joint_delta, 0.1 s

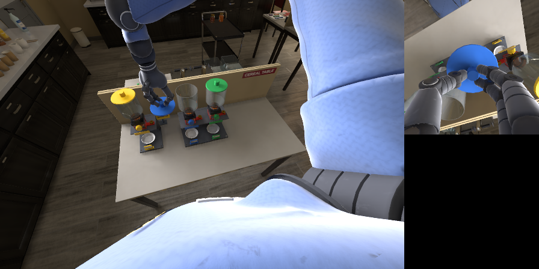R joints 116 16 -110 113 -71 14 124, 659 41 471, 6 -3 -100, 47 88 1, 15, tips 0 -20 176, 15 20 178, -15 17 178. Torso joints 868. Base. Head -15 56. Camera 126 -21 931, 54 -14 -83, -26 -97 0

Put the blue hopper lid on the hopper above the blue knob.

R515522491490497516466486t500519492i500484494m500486494 T499 B500500500
